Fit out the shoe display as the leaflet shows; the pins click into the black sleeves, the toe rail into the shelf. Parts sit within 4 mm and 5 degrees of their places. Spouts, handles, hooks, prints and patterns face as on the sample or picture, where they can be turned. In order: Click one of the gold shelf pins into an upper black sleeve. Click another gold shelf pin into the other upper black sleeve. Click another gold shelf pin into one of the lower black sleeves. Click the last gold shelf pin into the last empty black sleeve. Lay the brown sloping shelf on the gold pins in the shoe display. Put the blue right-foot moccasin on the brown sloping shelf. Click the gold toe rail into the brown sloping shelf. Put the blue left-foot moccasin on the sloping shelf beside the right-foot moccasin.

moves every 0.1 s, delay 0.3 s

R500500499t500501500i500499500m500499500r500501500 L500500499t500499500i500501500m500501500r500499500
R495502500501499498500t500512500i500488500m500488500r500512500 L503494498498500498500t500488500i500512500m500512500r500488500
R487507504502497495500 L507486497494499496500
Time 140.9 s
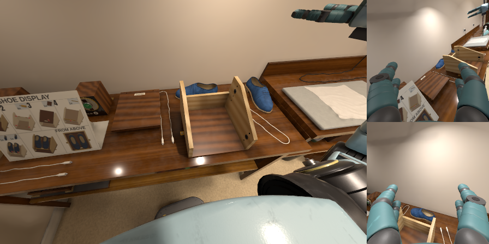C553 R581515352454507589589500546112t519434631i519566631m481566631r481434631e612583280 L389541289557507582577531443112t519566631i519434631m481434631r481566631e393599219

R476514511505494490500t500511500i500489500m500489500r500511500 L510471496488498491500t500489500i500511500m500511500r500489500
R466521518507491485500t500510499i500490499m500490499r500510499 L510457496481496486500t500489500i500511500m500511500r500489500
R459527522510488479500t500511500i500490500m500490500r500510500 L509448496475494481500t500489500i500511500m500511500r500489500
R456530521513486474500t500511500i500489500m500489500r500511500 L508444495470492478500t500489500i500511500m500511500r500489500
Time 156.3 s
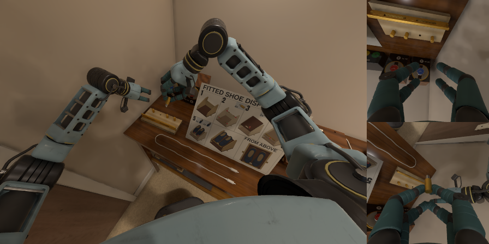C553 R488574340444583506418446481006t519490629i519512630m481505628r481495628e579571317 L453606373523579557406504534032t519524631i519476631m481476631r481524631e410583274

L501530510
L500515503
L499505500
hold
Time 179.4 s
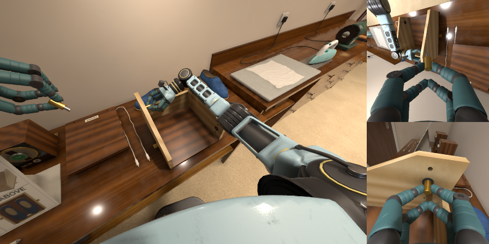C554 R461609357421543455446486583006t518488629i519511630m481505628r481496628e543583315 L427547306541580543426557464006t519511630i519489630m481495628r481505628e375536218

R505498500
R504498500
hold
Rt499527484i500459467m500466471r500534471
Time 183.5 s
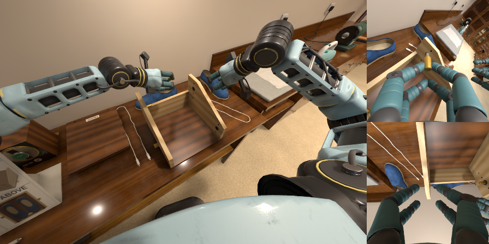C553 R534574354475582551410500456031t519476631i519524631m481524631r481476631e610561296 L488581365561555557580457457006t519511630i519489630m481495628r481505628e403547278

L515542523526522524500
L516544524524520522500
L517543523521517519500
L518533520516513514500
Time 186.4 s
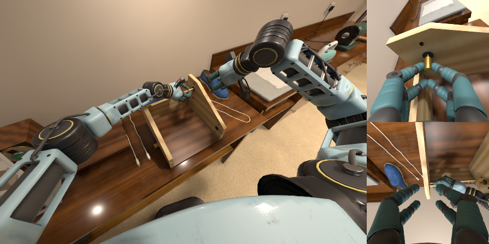C553 R533574354475582551410500456031t519476631i519524631m481524631r481476631e610562297 L506609385562553557546534418007t518512630i519488630m481495628r481505628e433568288

L513499506t500471483i500541468m500533473r500467473
L513499506t501468479i500543465m500536468r500464468
L512499505t501467477i500543462m500537465r500463465
L508499502i500543463
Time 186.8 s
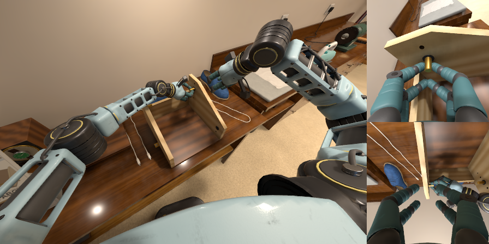C553 R534574355475582551410500456031t519476631i519524631m481524631r481476631e611562298 L509609387563553557546534418006t518512630i519490629m481495628r481505628e439568289

L503498499t501466477
L499498496
L497498495
L497498495
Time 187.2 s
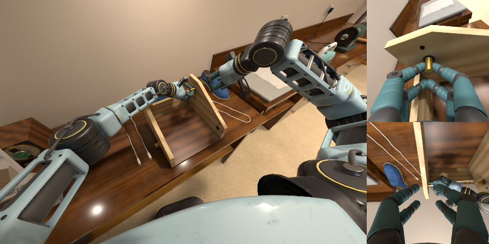C553 R534574355475582551410500456031t519476631i519524631m481524631r481476631e611562298 L508609387563553557546534418006t518512630i519490629m481495628r481504628e439568289

hold
hold
hold
hold
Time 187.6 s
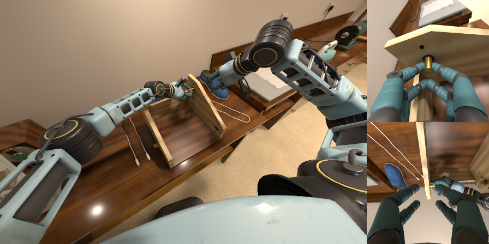C554 R533574354475582551410499456031t519476631i519524631m481524631r481476631e610561296 L506609385562553558546534418006t518512630i519490629m481495628r481504628e434568288

L499498497t500474485i500536474m500531476r500470476
Lt500490496i500514494m500512494r500488494
L499498497t500501500i500499500m500499500r500501500
L499497497t500503500i500497500m500497500r500503500
L498491493t500505500i500496500m500495500r500505500
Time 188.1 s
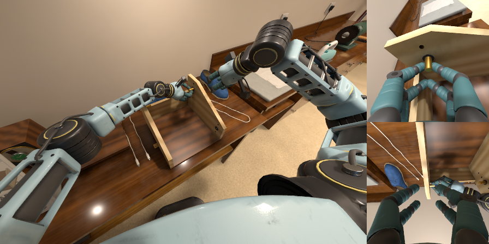C554 R533574354475582551410499456031t519476631i519524631m481524631r481476631e609562297 L506609385562553558546534418006t518512630i519490629m481495628r481505628e434568288

L495484489t500511500i500489500m500487501r500513501
L491482482499499499500i500487500m500486502r500514502
L487485475497498498500t500506500i500492501m500488502r500512502
L480487464494496496500r500508502e456474491
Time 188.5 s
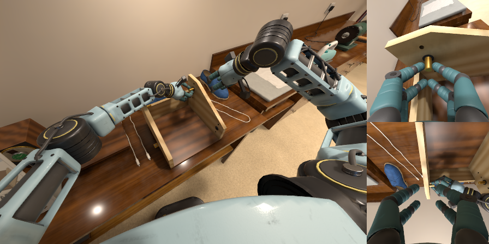C553 R533574354475582551410499456031t519476631i519524631m481524631r481476631e609562297 L506607385562553558546534418015t518517630i519485630m481491628r481509628e431566288

Re501499500 L473487454490493494500m500496501e450468484
L468478451486489491500
L469468454482486488500
L473458464479482486500r500501500
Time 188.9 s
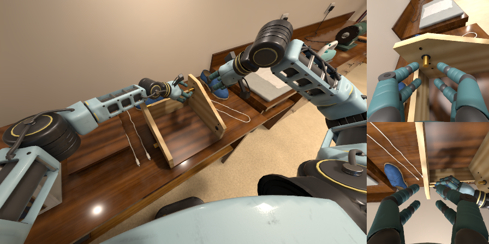C553 R533574354474582551410499456031t519476631i519524631m481524631r481476631e609561297 L501602376561554558550530419033t518525631i519476631m481478630r481522631e417557285

L478452476476480484500
L483452487474477483500
L486455494473475482500
L488460498473473482500t500500501
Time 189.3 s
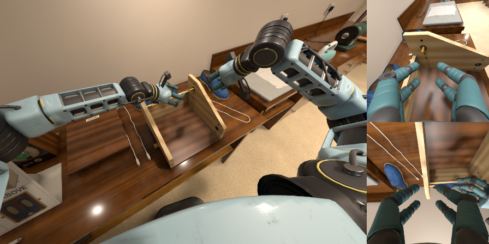C553 R533574354475582551410499456031t519476631i519524631m481524631r481476631e610561297 L491591362559557557567505426033t518525631i519476631m481477631r481524631e403547278

L488464500474472482500
L488468501475471482500e504480498
R498499499 L489471502476470481500e506480499
R491498501501501501500 L489473503476469481500
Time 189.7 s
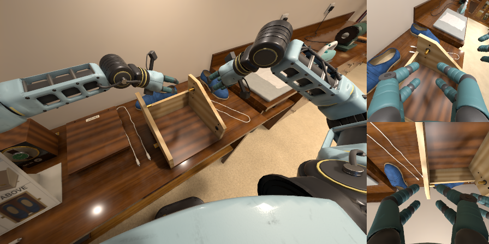C553 R533574354475582551410499456031t519476631i519524631m481524631r481476631e610561297 L486576360555563555583469453033t518525631i519476631m481477631r481524631e402540276

R483496504501503502500 L489475503476468481500
R475494507501505503500 L488477503477467481500
R470495509501506504500 L487479503478466481500
R460499508501505504500 L486480503478465481500
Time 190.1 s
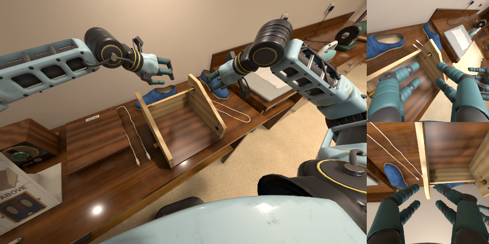C553 R532574355474582552410499457031t519476631i519524631m481524631r481476631e608563299 L482566362549567555582442497033t518525631i519476631m481477631r481524631e403533275

R451504506 L485481502479465480500
R443506503501499499500 L484483501479464480500
R441504501500495495500 L483485501480463480500
R449501499500494495500 L481486501481462480500
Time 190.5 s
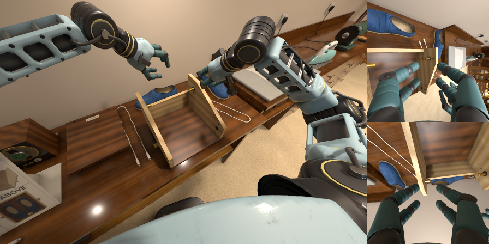C553 R519573359474580554407495463031t519476631i519524631m481524631r481476631e596567309 L477559363542572555553431549033t518525631i519476631m481477631r481524631e405528274

R461499499500495496500 L480488500482462480500
R478499499 L479488498482461479500e501487494
L479490497483460479500
L477492496483459479500
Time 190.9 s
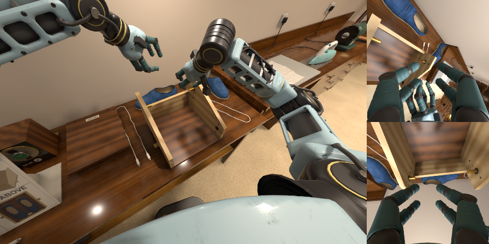C553 R502574359476582552409499459031t519476631i519524631m481524631r481476631e579568318 L472554364536575555514438577033t518525631i519476631m481477631r481524631e407524273

L474493496484459479500
L471494494485459479500
L467494492486459479500
L465494490487460480500
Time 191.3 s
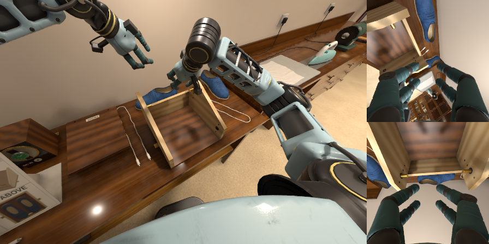C553 R498574359476582552410500457031t519476631i519524631m481524631r481476631e577567319 L464552364530578555461458582033t518525631i519476631m481477631r481524631e405520270

R500499498 L465492488489463482500
R500499498 L470491488491470486500
L477489490494477489500
L486492494496486494500
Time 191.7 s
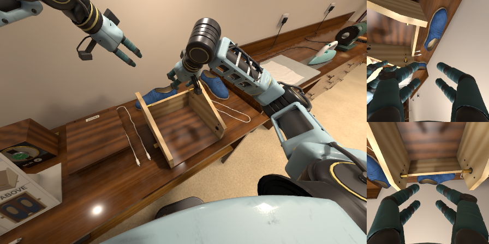C553 R498574359475582552410500457031t519476631i519524631m481524631r481476631e577567319 L453550361523581554419485556033t518525631i519476631m481477631r481524631e402518265

hold
hold
L500500499500500500500
hold
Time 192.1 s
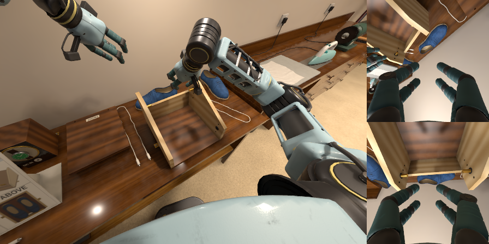C553 R498574359475582552410500457031t519476631i519524631m481524631r481476631e577567319 L445547359519582554406500534033t518525631i519476631m481477631r481524631e400516262

hold
L500499498
B499503502
B497510509
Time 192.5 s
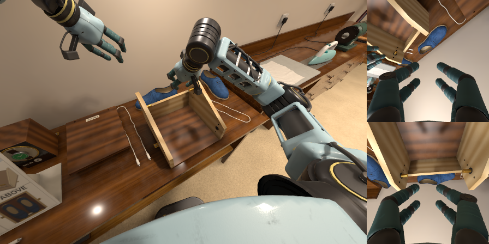C553 R498574359475582552410500457031t519476631i519524631m481524631r481476631e577567319 L445547359519582554406500533033t518525631i519476631m481477631r481524631e400516262

B495521518
L496499496 B491533527
B488544535
B485552542
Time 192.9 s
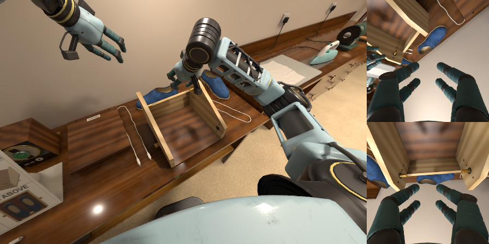C554 R498575359475582552410500457031t519476631i519524631m481524631r481476631e573567318 L444547358518582553406499533033t518525631i519476631m481477631r481524631e396516259

B484557548
B482561551
B482562552
B482561551
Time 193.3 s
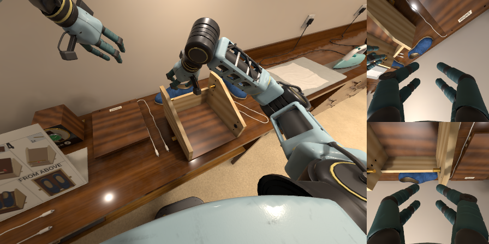C554 R498574359475582552410500457031t519476631i519524631m481524631r481476631e572567318 L444547358519582554406500533033t518525631i519476631m481477631r481524631e396516257

B483558549
B484553544
B487546538
B490537531
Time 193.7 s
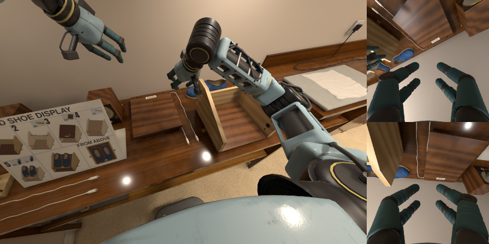C553 R499574359476582552410500457031t519476631i519524631m481524631r481476631e573567319 L445547358519582554406500533033t518525631i519476631m481477631r481524631e397516258

B493526522
B496515512
B499507506
B501509507
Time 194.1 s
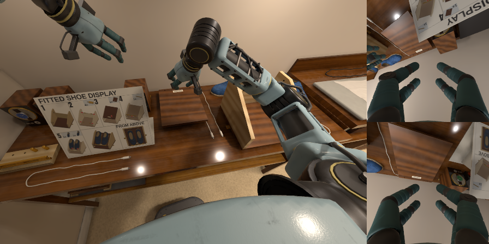C553 R499574360476582552410501457031t519476631i519524631m481524631r481476631e578568320 L445546359519582554406500534033t518525631i519476631m481477631r481524631e401516262

B503519515
B504532524
B505542532
B506551539
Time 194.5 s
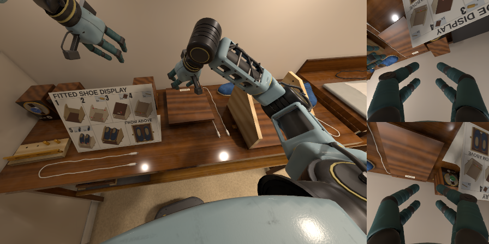C554 R498575360475582552410500457031t519476631i519524631m481524631r481476631e573567319 L445546359518582554406499534033t518525631i519476631m481477631r481524631e396516261

B507557544
B507561546
B507563547
B507562548
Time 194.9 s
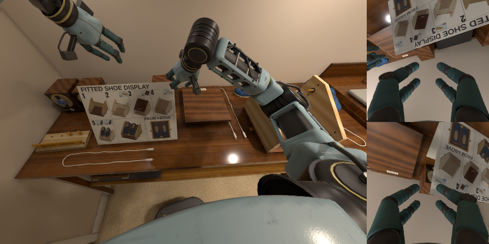C553 R498574359476582552410500457031t519476631i519524631m481524631r481476631e572567320 L444547358519582554406500533033t518525631i519476631m481477631r481524631e396516259

B506559546
B506555542
B505549537
B505540531
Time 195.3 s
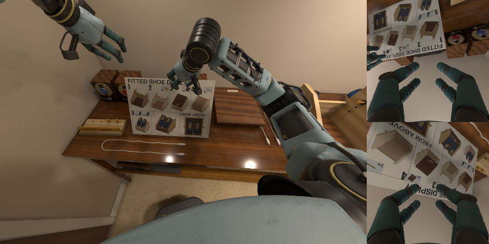C554 R499574359475582552410500457031t519476631i519524631m481524631r481476631e573567319 L445547358519582554406500533033t518525631i519476631m481477631r481524631e396516259

B504529523
B502518514
hold
hold
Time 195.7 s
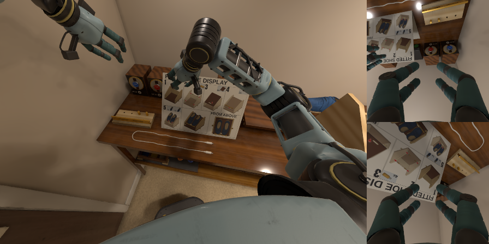C553 R499574359476582552410501457031t519476631i519524631m481524631r481476631e577567320 L445547359519582554406500534033t518525631i519476631m481477631r481524631e400516261

hold
hold
hold
hold
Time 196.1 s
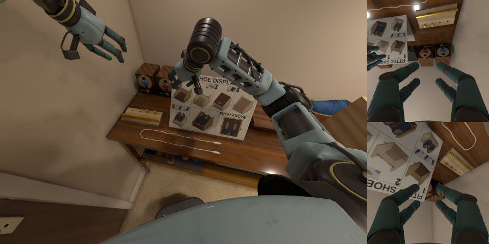C553 R499574359475582552410500457031t519476631i519524631m481524631r481476631e577567319 L445546359519582554406500534033t518525631i519476631m481477631r481524631e399516262

hold
hold
hold
hold
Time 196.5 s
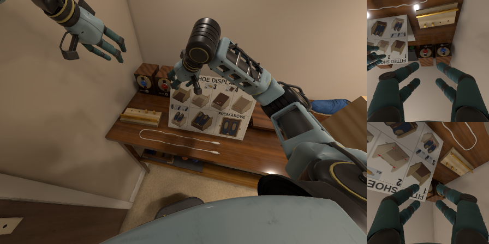C553 R498574359476582552410500457031t519476631i519524631m481524631r481476631e577567319 L445547359519582554406500533033t518525631i519476631m481477631r481524631e400516262

hold
R498501499 L500498499
R492507501 L500490498
R483517504 L500479498
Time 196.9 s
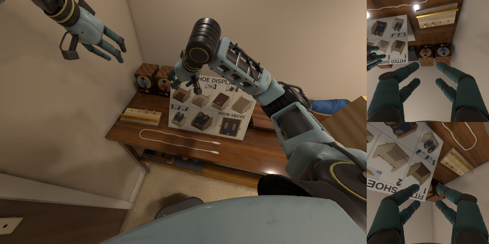C553 R498574359475582552410500457031t519476631i519524631m481524631r481476631e577567319 L445546359519582554406500533033t518525631i519476631m481477631r481524631e400516262

R469531509501500500500 L500464498
R457543513502500500500 L500452499
R450554518 L500444499
R447560521502500499500 L500444499
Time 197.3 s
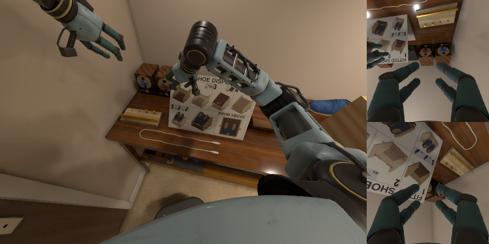C553 R495578361476582552410500457031t519476631i519524631m481524631r481476631e573569320 L445542359519582554406500533033t518525631i519476631m481477631r481524631e401515262

R446562523501500500500 L501451498
R445562523 L501464498
R447560521500499501500 L501478498
R451557518499499501500 L501490499501499500500
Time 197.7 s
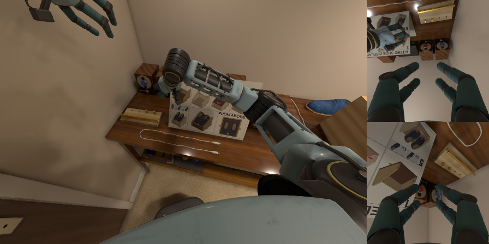C553 R478596368477582553409502458031t519476631i519524631m481524631r481476631e559576320 L445524359519582553406500534033t518525631i519476631m481477631r481524631e409509264

R464548513
R478538509
R491523504
hold
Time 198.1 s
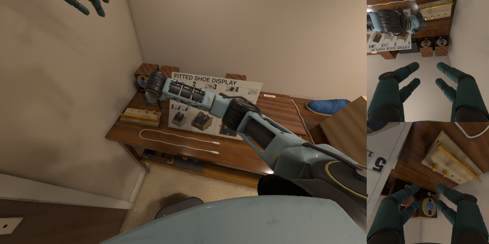C553 R460617375476582552410501457031t519476631i519524631m481524631r481476631e542579317 L445516358519582554406500533033t518525631i519476631m481477631r481524631e413508265

hold
R501500499
hold
hold
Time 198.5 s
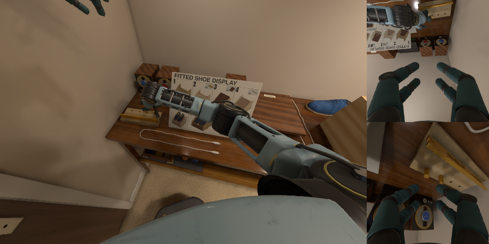C553 R456625377476582552410501457031t519476631i519524631m481524631r481476631e539581315 L445516359519582554406500533033t518525631i519476631m481477631r481524631e413508265

hold
hold
R502499500 L502500498
hold
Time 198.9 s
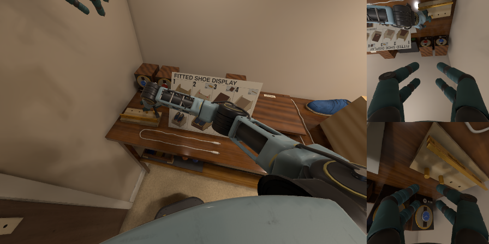C553 R456625377476582552410500457031t519476631i519524631m481524631r481476631e539581315 L445516359519582554406500533033t518525631i519476631m481477631r481524631e413508265

hold
hold
R501505500
R501512502500499501500
R500520503
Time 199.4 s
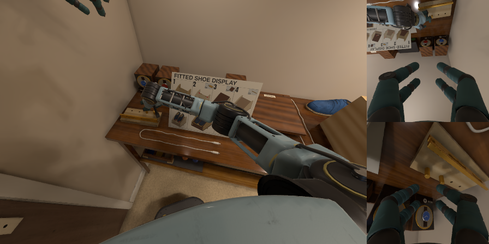C553 R456625378476582552410500457031t519476631i519524631m481524631r481476631e539581315 L445517358519582554406500533033t518525631i519476631m481477631r481524631e413508265

R499524504
R499523504
R499519503 L501500499
R500511502
